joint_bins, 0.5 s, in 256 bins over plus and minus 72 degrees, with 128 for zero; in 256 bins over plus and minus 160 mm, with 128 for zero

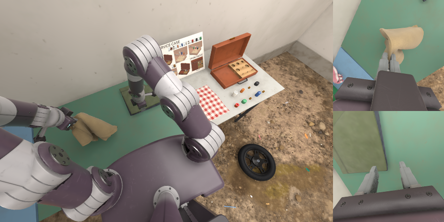R joints -23 50 0 114 -31 7 -41, 448 -43 166, 18 1 -98, -98 -7 -18, 50. L joints 18 21 -14 145 -142 -8 68, 399 279 332, 37 3 -93, -78 -53 -33, 7. Torso joints 817. Base. Camera 1 -24 893, 42 -19 -89, -40 -92 0

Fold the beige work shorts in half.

128 128 128 128 128 128 128 137 129 127 128 130 133 128 86 15 128 128 128 128
